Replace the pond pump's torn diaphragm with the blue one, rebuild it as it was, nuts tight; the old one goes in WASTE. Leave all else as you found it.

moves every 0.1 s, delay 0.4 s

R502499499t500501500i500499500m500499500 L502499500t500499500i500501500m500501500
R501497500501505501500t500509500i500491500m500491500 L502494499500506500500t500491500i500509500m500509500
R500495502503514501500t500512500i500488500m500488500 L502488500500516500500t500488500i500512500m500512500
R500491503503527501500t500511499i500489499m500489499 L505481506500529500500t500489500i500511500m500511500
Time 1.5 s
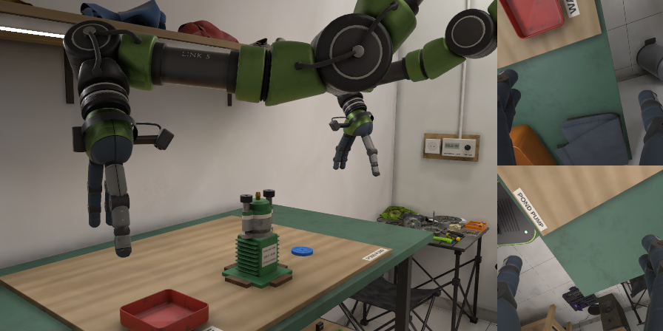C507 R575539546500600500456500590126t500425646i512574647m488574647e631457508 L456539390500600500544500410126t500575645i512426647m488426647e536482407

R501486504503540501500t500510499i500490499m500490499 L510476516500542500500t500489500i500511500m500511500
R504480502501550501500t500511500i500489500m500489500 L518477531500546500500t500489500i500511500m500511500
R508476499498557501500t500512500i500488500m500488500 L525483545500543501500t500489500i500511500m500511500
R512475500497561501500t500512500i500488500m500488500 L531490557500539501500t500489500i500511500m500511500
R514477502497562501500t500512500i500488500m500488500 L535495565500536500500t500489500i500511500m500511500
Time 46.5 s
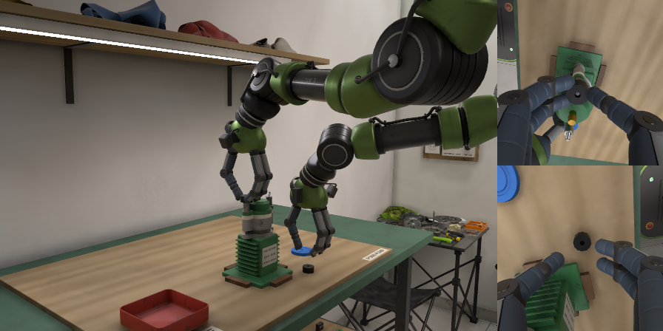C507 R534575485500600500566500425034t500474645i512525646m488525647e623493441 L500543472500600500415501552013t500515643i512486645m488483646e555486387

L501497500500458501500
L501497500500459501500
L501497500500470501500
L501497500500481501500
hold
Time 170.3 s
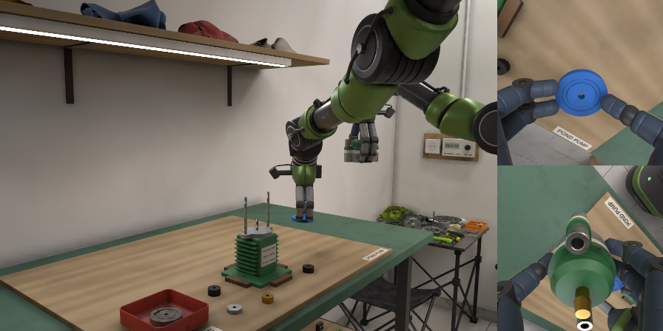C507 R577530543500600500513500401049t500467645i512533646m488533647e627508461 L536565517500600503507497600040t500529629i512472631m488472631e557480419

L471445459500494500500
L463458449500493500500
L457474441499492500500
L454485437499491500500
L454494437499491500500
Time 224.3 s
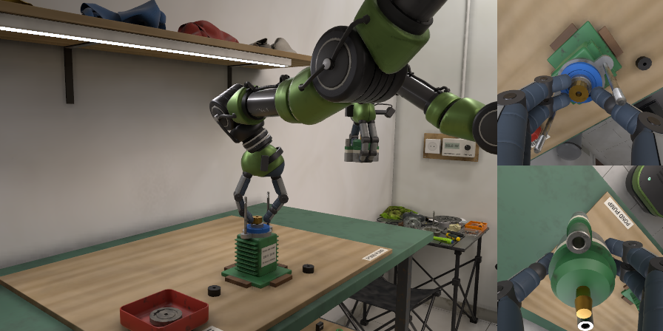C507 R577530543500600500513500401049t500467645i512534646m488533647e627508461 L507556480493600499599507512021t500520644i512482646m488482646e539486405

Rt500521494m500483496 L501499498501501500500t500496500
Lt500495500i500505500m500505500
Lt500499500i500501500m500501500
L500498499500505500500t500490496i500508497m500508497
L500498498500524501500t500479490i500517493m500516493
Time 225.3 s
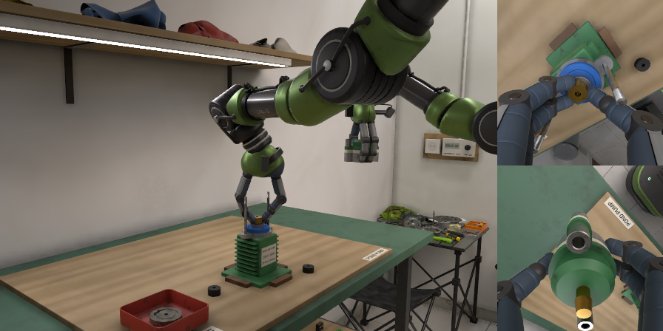C507 R577530543500600500513500401049t500467645i512534646m488533647e627508461 L507557480492600501600508496009t500514644i512487645m488488645e539484407

L499498497499582499500i500514494
L499498497499579500500t500480490m500513494
L500498497499559500500m500512495
L500498497499536501500
hold
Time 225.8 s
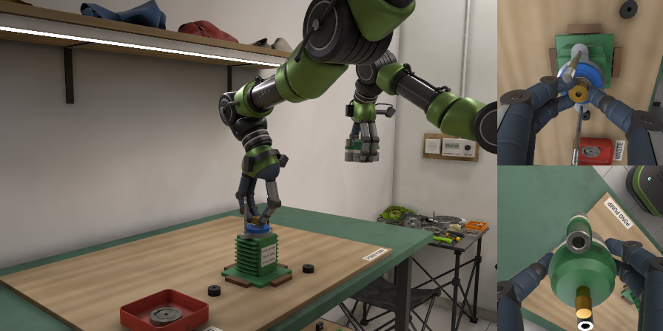C507 R577530543500600500513500401049t500467645i512534646m488533647e626508461 L506557479497600508550508414009t500514644i512488645m488489645e538468419

L501498497
hold
hold
Lt500485493i500510496m500509496
Lt500489496i500507498m500506498
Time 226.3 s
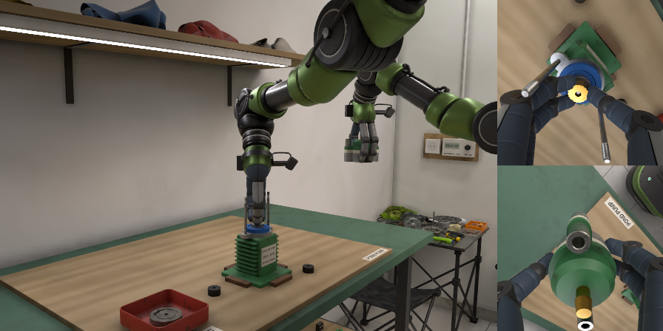C507 R577530543500600500513500401049t500467645i512534646m488533647e627508461 L506557479501600507501507400009t500514644i512487645m488488645e542473418

Lt500496499i500502499m500502499
L501498498500496500500t500501500i500499500m500499500
L501498498500476500500t500502500i500498500m500499500
L502498498500453500500t500503500i500497500m500498500
L502498498500434500500t500503500i500497500m500497500
L503498497500424499500
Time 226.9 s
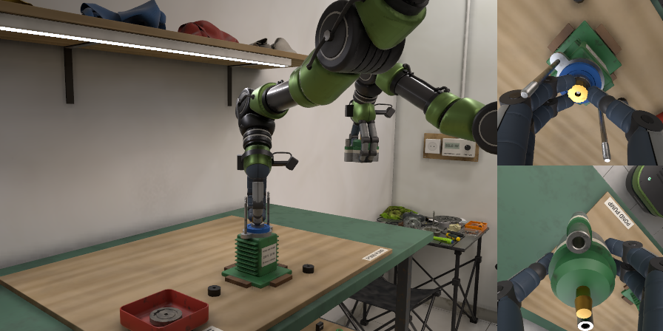C507 R577530543500600500513500401049t500467645i512534646m488533647e627508461 L506557479500600507501507400012t500515644i512486646m488487646e542474418

L502498497500420499500t500500499
L502498497500419499500
L502498497500419499500
L503498498500422499500t500499499
L503498497500442498500
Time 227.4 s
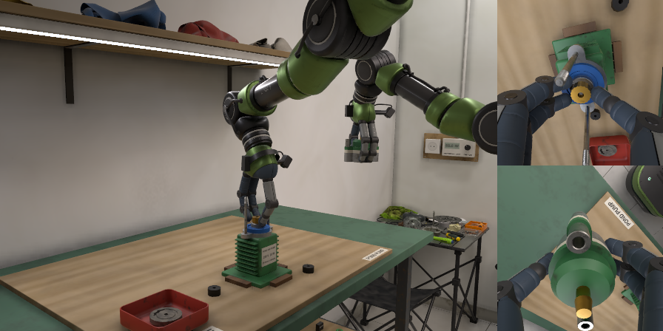C507 R577530543500600500513500401049t500467645i512534646m488533647e627508461 L506557480494600506570508429020t500520644i512483646m488483646e537471417

L503498497500465498500
Lt500500501i500498500m500498500
Lt500501501i500497500m500497500
Lt500502502i500497501m500497501
Lt500502501
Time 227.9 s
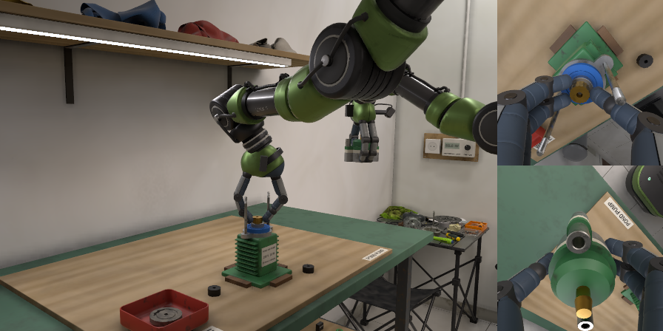C507 R577530543500600500513500401049t500467645i512534646m488533647e627508461 L507556480493600499599507509019t500519643i512483646m488483646e539485406

Lt500498501i500503501m500503501
Lt500496500i500505500m500505500
Li500505500m500505500
L501499499t500499500i500501500m500501500
L501499499500505500500t500491497i500507498m500507498
L501499498500524501500t500483492i500514494m500514494
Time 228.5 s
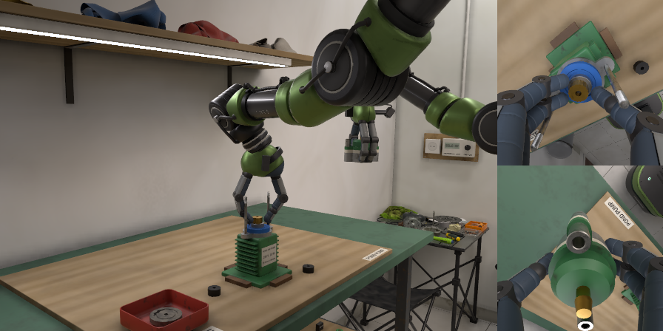C507 R577530543500600500513500401049t500467645i512534646m488533647e627508461 L507556480493600499599507514021t500520645i512481647m488481647e539486405

L500499497501547501500t500487495i500511496m500510496
L500499497501565500500t500488495m500509496
L499498497500575500500t500487494i500510496m500510496
L499498497499580499500t500484493i500512495m500512495
L499498497499582499500t500481491i500513494m500513494
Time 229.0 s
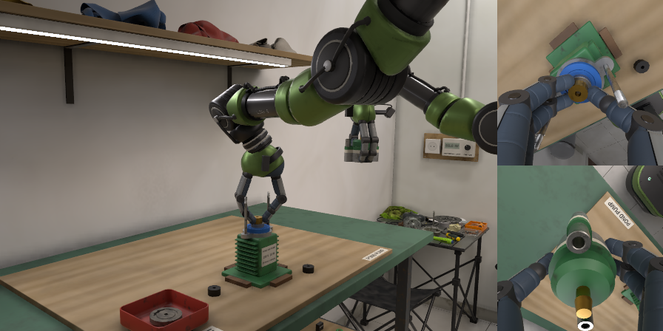C507 R577530543500600500513500401049t500467645i512534646m488533647e627508461 L507557480493600500600507503011t500514644i512486646m488487646e539484407

L499498496499582499500t500477488i500516493m500516493
L499498496499579500500t500475487i500516493m500516493
L500498496499559500500i500517493m500516493
hold
Li500517492m500517492
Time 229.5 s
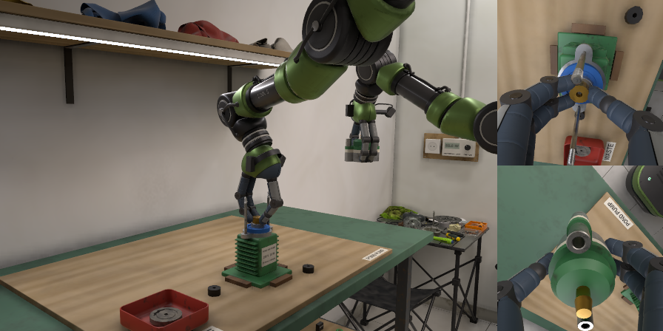C507 R577530543500600500513500401049t500467645i512534646m488533647e626508461 L506557480496600507559508419009t500515644i512488645m488489645e537466420

hold
Lt500478489i500516493m500515493
hold
Lt500483492i500512495m500512495
Lt500494498i500504499m500504499
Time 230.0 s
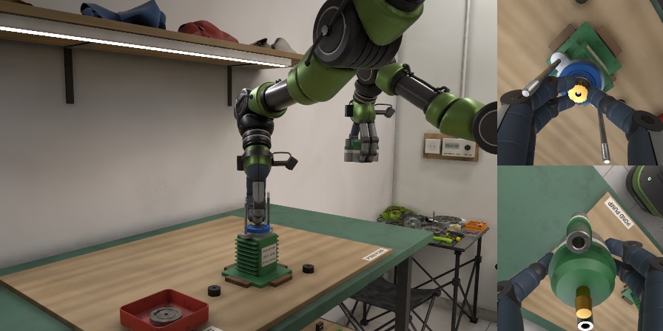C507 R577530543500600500513500401049t500467645i512534646m488533647e627508461 L506557479501600507502507400009t500514643i512488645m488489645e542472419

L501498497500496500500t500501500i500499500m500499500
L501498498500477500500t500502500i500498500m500498500
L502499498500454500500t500503500i500497500m500497500
L502499498500434500500i500497500
L502498497500424500500m500498500
L502497497500420500500
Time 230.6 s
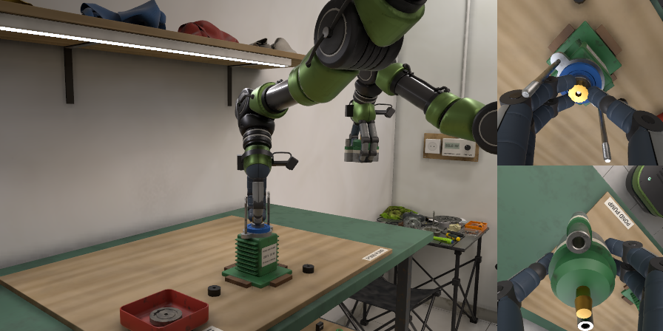C507 R577530543500600500513500401049t500467645i512534646m488533647e627508461 L506557479500600507503507400012t500516644i512486646m488487646e541472419

L503497497500419499500t500499499
L503497497500419499500
L503498497500422498500t500498499
L503498497500442498500t500498499
L503499497500465498500
